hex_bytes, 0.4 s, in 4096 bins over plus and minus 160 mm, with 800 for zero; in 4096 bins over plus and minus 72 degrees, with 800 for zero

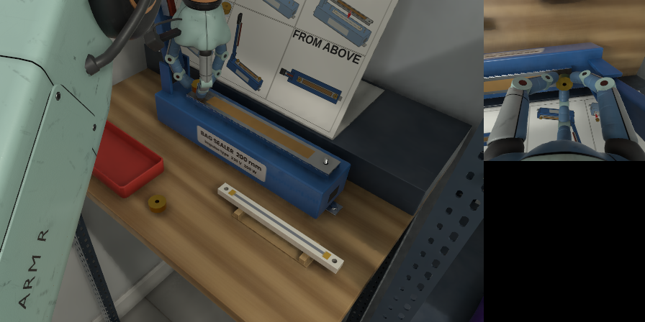R -57 415 615, -6 100 5, -26 -7 96, 23, tips 0 -19 146, 16 9 146, -18 10 147. Base. Camera 517, 3 70 72, 100 -4 0

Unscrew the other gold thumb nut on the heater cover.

80480A8057FD80E367F2580082D7E57D27E77E48337EF7DC800800800
